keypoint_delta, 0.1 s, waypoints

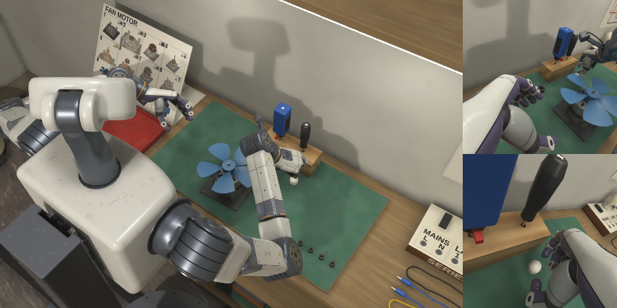R 145 1214 851, -1 99 13, 100 0 7, 22, tips 17 21 106, 17 73 108, 6 43 74, -10 40 66, -21 39 60. L -192 1103 959, 39 71 -59, -83 0 -55, 64, tips 15 -7 124, 21 -86 125, 5 -86 125, -13 -87 121, -27 -88 109. Base. Camera 2085, -2 80 60, 100 2 0

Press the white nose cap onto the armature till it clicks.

R500517499507500506498500498t500500500i500500500m500500500r500500500l500500500 L500500500497500498504500503t500500500i500500500m500500500r500501500l500500500 B500500500
